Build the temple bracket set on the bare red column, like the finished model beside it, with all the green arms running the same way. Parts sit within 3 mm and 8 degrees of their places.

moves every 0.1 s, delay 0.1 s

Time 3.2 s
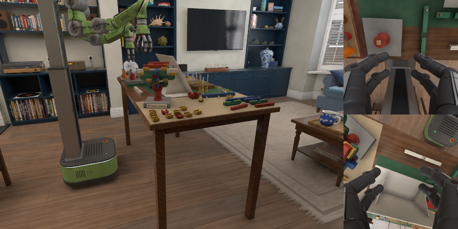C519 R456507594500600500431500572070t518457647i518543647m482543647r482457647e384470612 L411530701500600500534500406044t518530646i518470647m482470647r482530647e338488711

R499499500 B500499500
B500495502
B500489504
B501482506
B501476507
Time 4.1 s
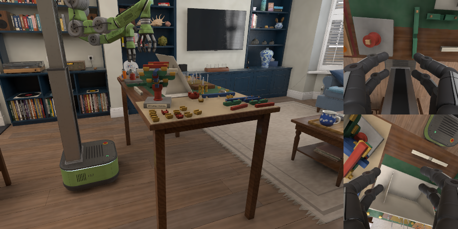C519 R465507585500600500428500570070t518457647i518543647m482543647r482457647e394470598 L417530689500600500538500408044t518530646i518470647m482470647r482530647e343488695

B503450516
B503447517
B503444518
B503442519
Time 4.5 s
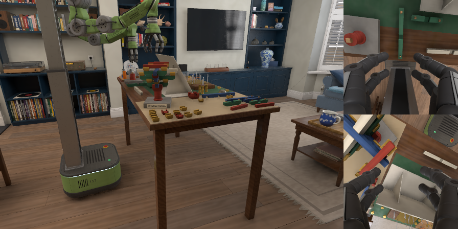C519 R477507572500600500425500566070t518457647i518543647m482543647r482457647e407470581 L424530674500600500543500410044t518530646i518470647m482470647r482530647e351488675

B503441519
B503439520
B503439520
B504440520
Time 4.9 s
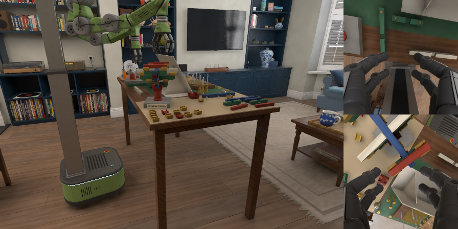C519 R493507558500600500421500561070t518457647i518543647m482543647r482457647e422470563 L434530657500600500548500412044t518530646i518470647m482470647r482530647e360488654

B504442518
B503444518
B502447517
B503450517
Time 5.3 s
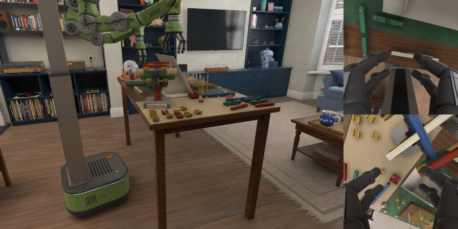C519 R507508547500600500418500557070t518457647i518543647m482543647r482457647e434469551 L443530643500600500552500415044t518530646i518470647m482470647r482530647e368488639

B503454515
B502459513
B501464512
B501469510
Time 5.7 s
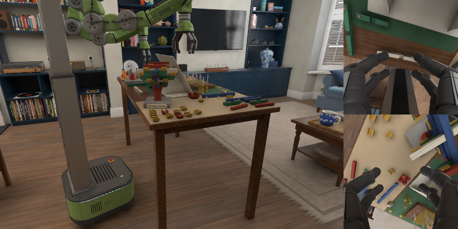C519 R522508537500600500415500553070t518457647i518543647m482543647r482457647e449469536 L453530629500600500556500417044t518530646i518470647m482470647r482530647e379488620

B501475508
B501482506
B501488504
hold
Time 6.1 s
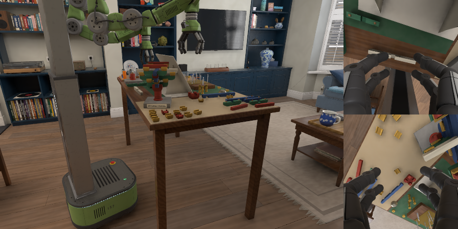C519 R528508532500600500414500551070t518457647i518543647m482543647r482457647e455469531 L457530623500600500558500419044t518530646i518470647m482470647r482530647e383488613

hold
R497498501
hold
hold
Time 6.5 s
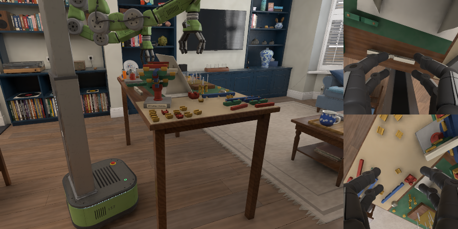C519 R528507533500600500414500551070t518457647i518543647m482543647r482457647e455469531 L457530623500600500558500419044t518530646i518470647m482470647r482530647e383488613

hold
hold
hold
hold
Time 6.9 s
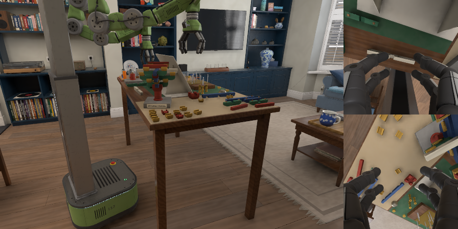C519 R528508532500600500414500551070t518457647i518543647m482543647r482457647e455469530 L457530623500600500558500419044t518530646i518470647m482470647r482530647e383488613

hold
R499509508500496500500
R500522516500490500500
R502534524500485500500e500516509
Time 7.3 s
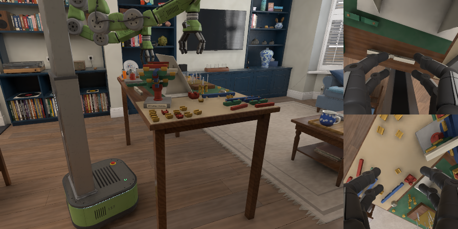C519 R528509533500600500413500549071t518457647i518543647m482543647r482457647e455470531 L457530623500600500558500419044t518530646i518470647m482470647r482530647e383488613

R504542531500482500500e501518511 Le501499500
R504547535500480499500
R503548537500479499500
R503548537501478499500
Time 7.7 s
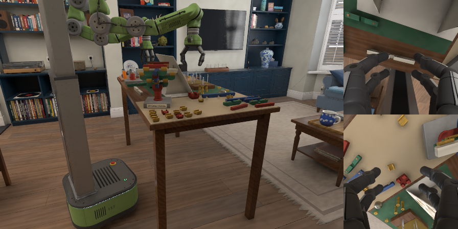C519 R531529548499600499402499521071t518457647i518543647m482543647r482457647e457481537 L457530623500600500558500419044t518530646i518470647m482470647r482530647e383488613

R503549536501478499500
R503550536501479499500
R503548535500479499500
R503542532500481499500
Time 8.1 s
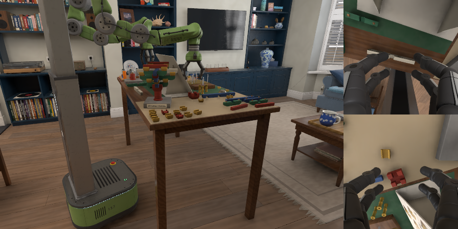C519 R534551563499600500401499490071t518457647i518543647m482543647r482457647e461487543 L457530623500600500558500419044t518530646i518470647m482470647r482530647e383488613

R503536527501484499500
R502527520501488498500
R500518514501492498500
R499508507501496499500
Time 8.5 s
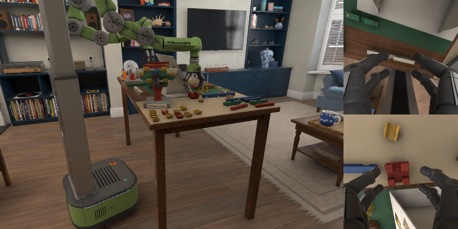C519 R536566574499600499405499468071t518457647i518543647m482543647r482457647e465488548 L457530623500600500558500419044t518530646i518470647m482470647r482530647e383488613

hold
hold
hold
hold
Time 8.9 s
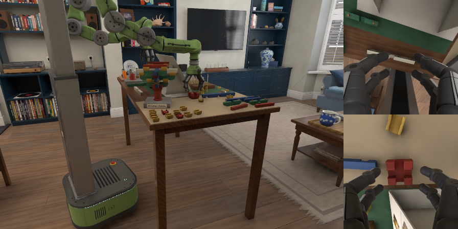C519 R536567575500600500406500466071t518457647i518543647m482543647r482457647e465488548 L457530623500600500558500419044t518530646i518470647m482470647r482530647e383488613

hold
R500505499500499500500
R501511499
R500513499
R500511500
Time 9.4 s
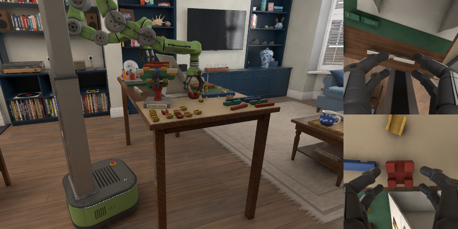C519 R536570575500600500406500465071t518457647i518543647m482543647r482457647e466489549 L457530623500600500558500419044t518530646i518470647m482470647r482530647e383488613

R499509500
R499506500
hold
hold
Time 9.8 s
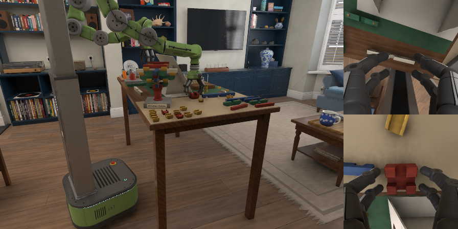C519 R537574574500600500406500465071t518457647i518543647m482543647r482457647e467489549 L457530623500600500558500419044t518530646i518470647m482470647r482530647e383488613

hold
Rt500503500i500497500m500497500r500503500
Rt500508500i500492500m500492500r500508500
Rt500501500i500498500m500498500r500502500
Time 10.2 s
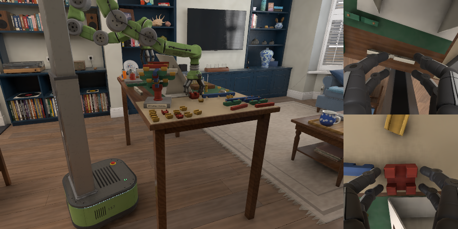C519 R537574575500600500406500465068t518458647i518542647m482542647r482458647e467489549 L457530623500600500558500419044t518530646i518470647m482470647r482530647e383488613

Rt500505499i500492499m500492499r500508499
Rt500503500i500497500m500497500r500503500
Rt500505500i500495500m500495500r500505500
Rt500505500i500497500m500497500r500503500
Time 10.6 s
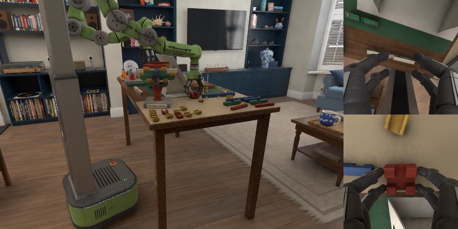C519 R537574575500600500406500465056t518464646i518536646m482536646r482464646e467489549 L457530623500600500558500419044t518530646i518470647m482470647r482530647e383488613

Rt500502499i500495499m500495499r500505499
Rt500506499i500489498m500489498r500511498
Rt500509498i500484497m500484497r500516497
hold
Ri500486497m500486497
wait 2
R499489500
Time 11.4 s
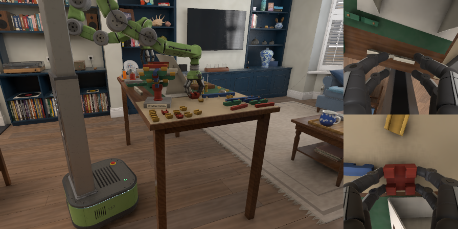C519 R537574575500600500406500465051t518466646i518533646m482533646r482466646e467489549 L457530623500600500558500419044t518530646i518470647m482470647r482530647e383488613

R499478500500499500500
R500464501500497500500
R501453502500495500500
R502445503500493500500
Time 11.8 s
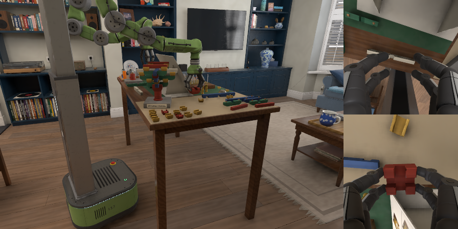C519 R537560575500600500408500462051t518466646i518533646m482533646r482466646e465487548 L457530623500600500558500419044t518530646i518470647m482470647r482530647e383488613

R502442504500491500500
R503440505499490500500
R503440505499490501500
R503440505500490501500
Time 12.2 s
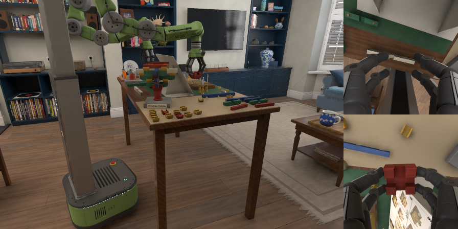C519 R539536576501600500414500449051t518466646i518533646m482533646r482466646e466477549 L457530623500600500558500419044t518530646i518470647m482470647r482530647e383488613

R503441505500490501500
R502447504500491500500
R502455504500493500500
R501467503499495500500
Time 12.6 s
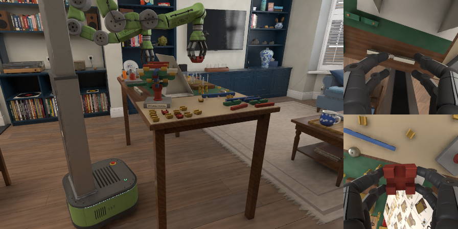C519 R541516578501600500420501439051t518466646i518533646m482533646r482466646e469467550 L457530623500600500558500419044t518530646i518470647m482470647r482530647e383488613

R500477502499496500500
R499488501
hold
hold
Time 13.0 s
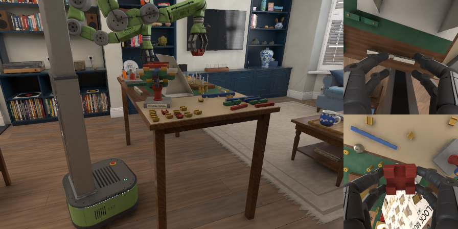C519 R541508579500600500423500436051t518466646i518533646m482533646r482466646e470460551 L457530623500600500558500419044t518530646i518470647m482470647r482530647e383488613

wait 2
B500501501
B502505508
B504513522
R498498502500500500500 B506522539
